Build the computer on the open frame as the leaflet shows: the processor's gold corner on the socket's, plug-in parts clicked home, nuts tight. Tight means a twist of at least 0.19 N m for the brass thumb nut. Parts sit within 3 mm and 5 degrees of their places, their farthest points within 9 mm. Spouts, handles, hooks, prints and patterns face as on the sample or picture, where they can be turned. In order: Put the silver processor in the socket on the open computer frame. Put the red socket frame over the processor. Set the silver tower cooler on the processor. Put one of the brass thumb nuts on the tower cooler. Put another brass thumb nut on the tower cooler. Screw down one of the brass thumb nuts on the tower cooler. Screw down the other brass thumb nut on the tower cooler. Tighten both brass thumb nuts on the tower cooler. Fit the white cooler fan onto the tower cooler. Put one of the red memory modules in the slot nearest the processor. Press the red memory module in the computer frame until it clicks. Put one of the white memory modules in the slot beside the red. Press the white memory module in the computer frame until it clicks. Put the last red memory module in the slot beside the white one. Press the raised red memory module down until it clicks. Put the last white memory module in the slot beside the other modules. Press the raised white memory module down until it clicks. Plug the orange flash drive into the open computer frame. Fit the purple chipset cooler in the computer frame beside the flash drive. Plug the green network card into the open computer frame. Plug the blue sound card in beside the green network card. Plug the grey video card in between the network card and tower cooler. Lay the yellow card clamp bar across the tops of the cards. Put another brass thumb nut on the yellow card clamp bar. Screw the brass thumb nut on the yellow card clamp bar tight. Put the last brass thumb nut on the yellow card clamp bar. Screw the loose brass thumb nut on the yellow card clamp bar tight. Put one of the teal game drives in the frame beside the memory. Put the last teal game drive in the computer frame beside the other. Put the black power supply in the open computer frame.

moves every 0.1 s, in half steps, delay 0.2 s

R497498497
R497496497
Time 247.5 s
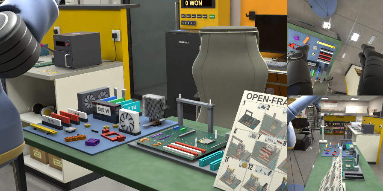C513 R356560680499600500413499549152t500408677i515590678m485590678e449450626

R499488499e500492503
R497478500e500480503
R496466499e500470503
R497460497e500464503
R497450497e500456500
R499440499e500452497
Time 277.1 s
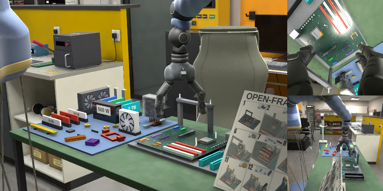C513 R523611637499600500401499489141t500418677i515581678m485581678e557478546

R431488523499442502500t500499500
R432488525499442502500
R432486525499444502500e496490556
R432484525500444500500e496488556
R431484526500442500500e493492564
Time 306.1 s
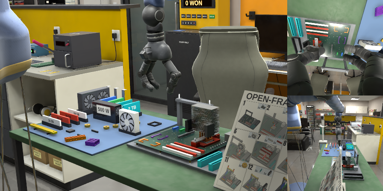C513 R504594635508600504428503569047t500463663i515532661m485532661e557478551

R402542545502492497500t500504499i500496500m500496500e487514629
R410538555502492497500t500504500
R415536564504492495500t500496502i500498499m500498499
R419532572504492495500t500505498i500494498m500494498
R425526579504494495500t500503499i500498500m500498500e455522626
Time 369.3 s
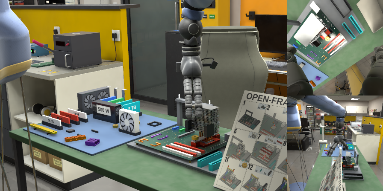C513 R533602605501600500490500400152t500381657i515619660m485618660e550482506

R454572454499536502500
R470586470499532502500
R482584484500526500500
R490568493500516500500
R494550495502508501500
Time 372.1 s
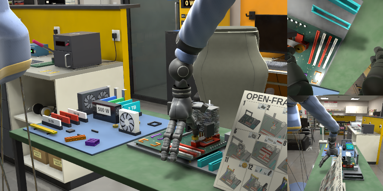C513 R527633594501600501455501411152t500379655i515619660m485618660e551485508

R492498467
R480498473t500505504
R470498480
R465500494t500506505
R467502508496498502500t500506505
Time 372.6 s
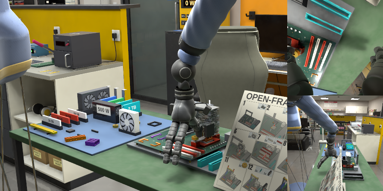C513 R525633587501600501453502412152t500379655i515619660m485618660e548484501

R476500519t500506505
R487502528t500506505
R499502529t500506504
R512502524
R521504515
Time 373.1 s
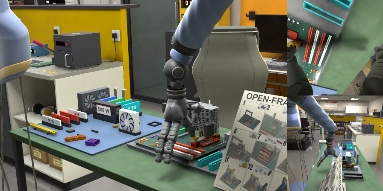C513 R521633591502600502453503412152t500381657i515619660m485618660e550484505

R526504502t500503502
R524504488
R521504475t500502502
R508502469
R492500467
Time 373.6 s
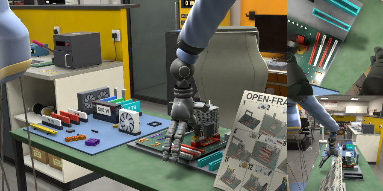C513 R527633593501600502454502411152t500381656i515619660m485618660e550484507

R479500472
R468500479
R465500494t500506505
R467502508t500507505
R475502521
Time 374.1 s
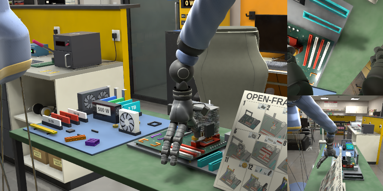C513 R525633587501600502453502412152t500379655i515619660m485618660e548484501

R487502528
R500502527
R511502525
R521504515
R526504502t500503503
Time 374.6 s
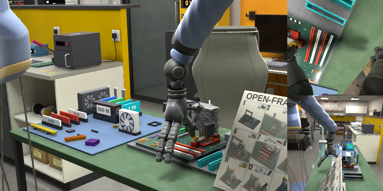C513 R522633593502600502453503412152t500383657i515619660m485618660e551484508

R524504488
R519504477t500503503
R508502469t500504503
R493500465
R480500470
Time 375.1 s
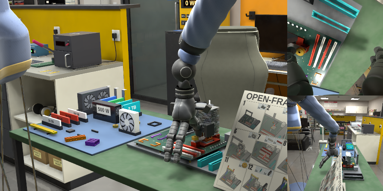C513 R528633591501600502455502411152t500380656i515619660m485618660e550484504

R468500479
R465500494
R466502510t500506505
R475502521t500506505
R484502528
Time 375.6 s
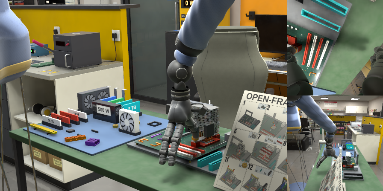C513 R523633588501600502453502412152t500381656i515619660m485618660e549484503

R500504527
R512504524
R521504515
R526504502
R525504489t500503502
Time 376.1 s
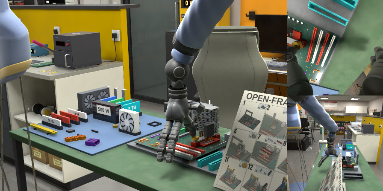C513 R524633594502600502454503411152t500382658i515619660m485618660e551484508

R519502474
R507502468
R493502465
R480500470
R470500480
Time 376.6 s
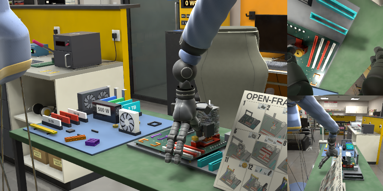C513 R528633589501600502454502411152t500379655i515619660m485618660e549483503

R466500495t500507505
R467502508
R473502520
R484502528
R500502527
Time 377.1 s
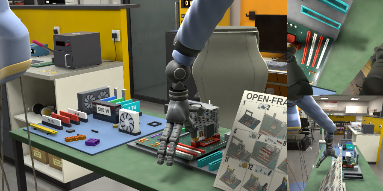C513 R521633589502600502453502412152t500381656i515619660m485618660e550484505

R512504524t500505504
R519504514
R526504502t500503503
R525504489
R519504477
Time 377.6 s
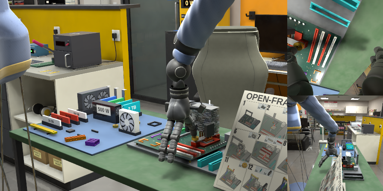C513 R525633594502600502454503411152t500383657i515619660m485618660e551484508

R511502476t500504503
hold
hold
hold
hold
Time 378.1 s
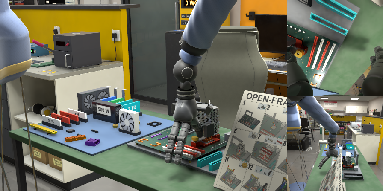C513 R528634591501600501454502411152t500380656i515619660m485618660e550484505

hold
R491500486
R483500475
R473500475
R466500485t500507505
R464502501
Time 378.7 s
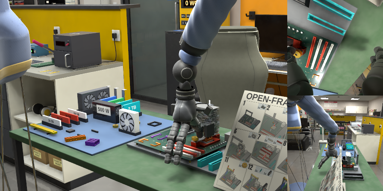C513 R527633588501600501453502412152t500380655i515619660m485618660e549483502

R469502515
R479502525t500506505
R491502528t500506505
R505504526
R516504519
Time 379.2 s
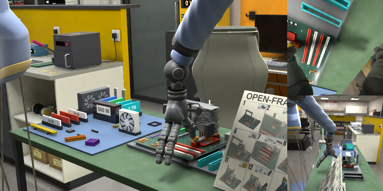C513 R521633591502600502453503412152t500382657i515619660m485618660e550484507

R524504508t500504503
R528504496t500503503
R523504482t500502502
R514502471
R500502466
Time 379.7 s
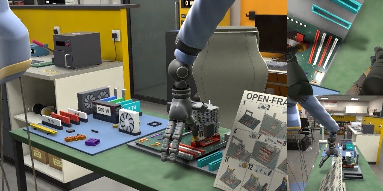C513 R527633594502600502455503411152t500382657i515619660m485618660e550484507

R487502468
R473500475
R466500485
R467502501t500506504
R469502515
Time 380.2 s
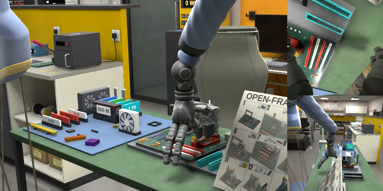C513 R525633587501600502454502411152t500380656i515619660m485618660e549483502

R478502523
R490502527
R505502526
R517502520
R526502509
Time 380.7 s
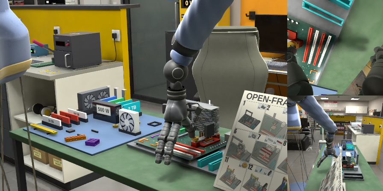C513 R521633592502600502453503412152t500382657i515619660m485618660e551484508

R527502497t500502502
R523502482
R514502471
R500502466
R487500468t500504503
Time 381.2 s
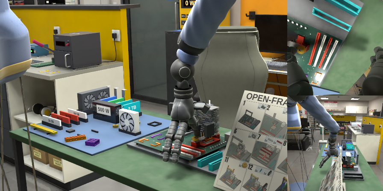C513 R528633592501600501455502411152t500381656i515619660m485618660e550483506

R473500475
R465500487t500505504
R463500503
R469502515t500505504
R481502523t500505504
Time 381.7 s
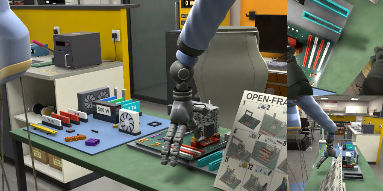C513 R524633587501600502453502412152t500380656i515619660m485618660e549483503

R493502527
R505502526
R516502522
R526502509
R528502496t500503502
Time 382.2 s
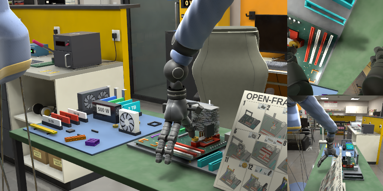C513 R522633592502600502453503412152t500382657i515619660m485618660e551484508

R521502481
R513500469t500503502
R500500466
R487500468
R474500478
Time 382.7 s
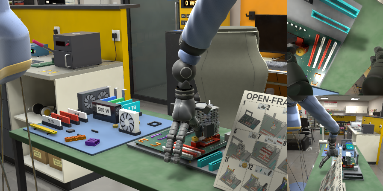C513 R528634591501600501454501411152t500380656i515619660m485618660e550483505

R467500488
R466500502t500506504
R471502513
R479502522
R491502526
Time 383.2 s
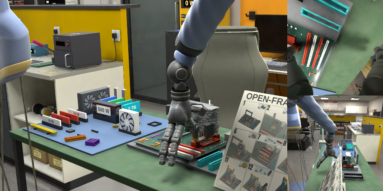C513 R523633588501600501454502411152t500381656i515619660m485618660e549483504

R505502526
R516502522t500503503
R525502511
R528502496t500501502
R524502481
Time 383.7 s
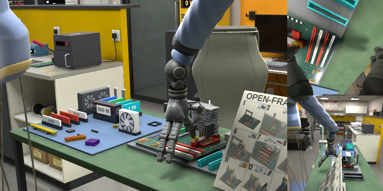C513 R524633594502600502454502411152t500383657i515619660m485618660e551484509

R513500472
R498500466
R485500467
R473500475
R468500486
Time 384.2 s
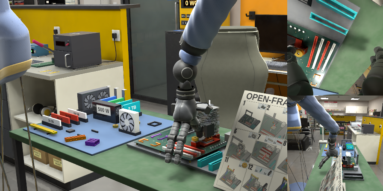C513 R528634589501600501454502411152t500379655i515619660m485618660e549482504

R467500501t500506504
R471502513
R478502523
R488502526
R494502518
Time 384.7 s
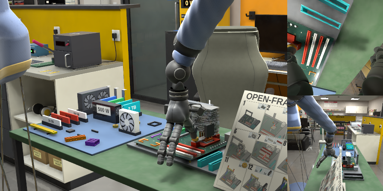C513 R522633589501600502453502412152t500381657i515619660m485618660e550483506

R497502508
hold
hold
R498492499t500502502
R498484499
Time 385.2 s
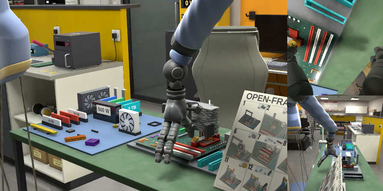C513 R521633592502600502454502411152t500383657i515619660m485618660e551484508

R497474500t500501501
R496468499t500499499
R496466499t500497498
R498470499
R498480499
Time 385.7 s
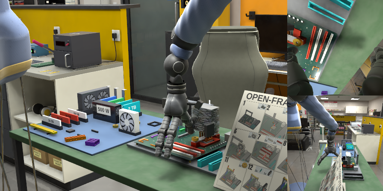C513 R521628592500600500454500411152t500384658i515619660m485618660e551483507

Rt500499499
hold
hold
R496498499
hold
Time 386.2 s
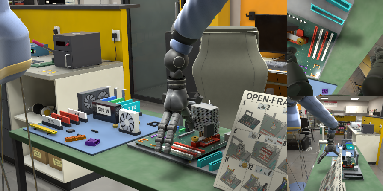C513 R521625592500600500454500411152t500381657i515619660m485618660e550483506

R494498498
hold
hold
R497496498
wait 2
Rt500504504i500496503m500496503
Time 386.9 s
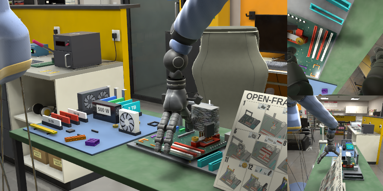C513 R521625592500600500454500411152t500381657i515619660m485618660e550483506

Rt500512510i500487509m500488509
Rt500521516i500478514m500478514
Rt500522516i500477515m500477515
Ri500483510m500483510
Rt500508505i500491505
hold
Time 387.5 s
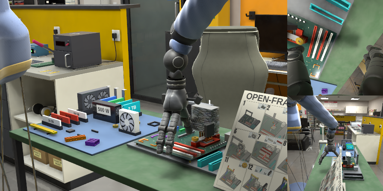C513 R521625592500600500454500411152t500400672i515600673m485600673e550483506

hold
R498470503500526500500t500505500i500495500m500495500
R497444508500552500500t500505500m500495500
R497432518500570500500i500495500m500496500
R495440526498574499500t500503500i500496500m500496500
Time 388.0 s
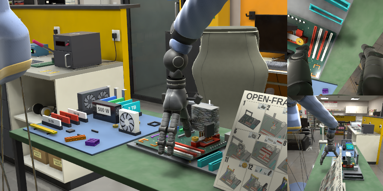C513 R521622593500600500444500417152t500411677i515588678m485588678e549481504

R495452541498578499500t500504500i500496500m500496500
R495466551498578499500
R495478554500580500500i500498500m500499500
R498484553500580500500i500500499
R502486551500578500500t500501500i500498500m500498500
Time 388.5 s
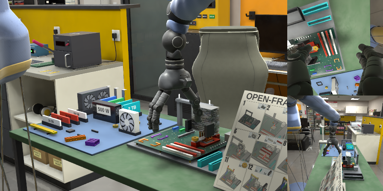C513 R520610602500600500404500472142t500417677i515581678m485582678e552483510

R505484551500578500500t500499500i500501500m500501500
R510484547500578500500t500500499i500501500m500500499
R517484545498578499500m500501500
R524486538498576499500
R531486535500578500500e506494522
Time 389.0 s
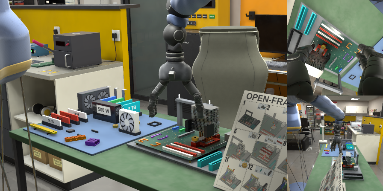C513 R522606615500600500409500542142t500417677i515581678m485581678e554485521

R537488527501578498500
R544488525501584498500
R547492517500582500500
R549496511500578500500
R550504507498578499500
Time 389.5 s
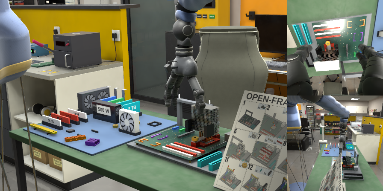C513 R532604624499600500459500591142t500417676i515582678m485582678e555484525

R546516504498578499500
R538532503500578497500
R529546501501576498500
R519558501501578498500
R513562499501576498500e503512517
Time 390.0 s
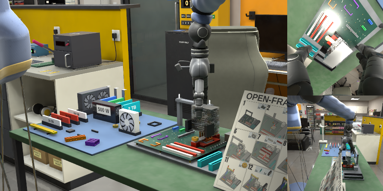C513 R545609625499600499529501596142t500417676i515582678m485582678e555486526

R504560498501558498500e502512521
R500548500501538498500
R497528498501518498500
R497508498
R497496498
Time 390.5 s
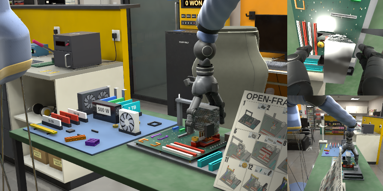C513 R548625626499600499573501568142t500417676i515582678m485582678e556489531

R497496498500500500500
hold
R497498500
R496508499
R495518496501500498500
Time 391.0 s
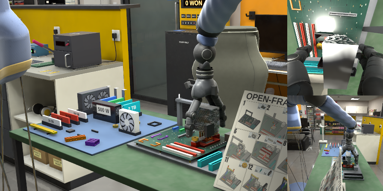C513 R547625625500600500574500568142t500417676i515582678m485582678e556489530

R497520498
R497514498
R497508500
R497504500
hold
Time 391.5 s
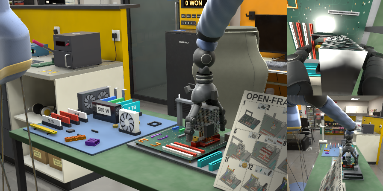C513 R547630625500600500574500568142t500417676i515582678m485582678e556491532

hold
Rt500505501i500496500m500497500
Rt500513501i500488500m500489500
Rt500512500i500488500m500489500
Rt500508500i500488500m500490500
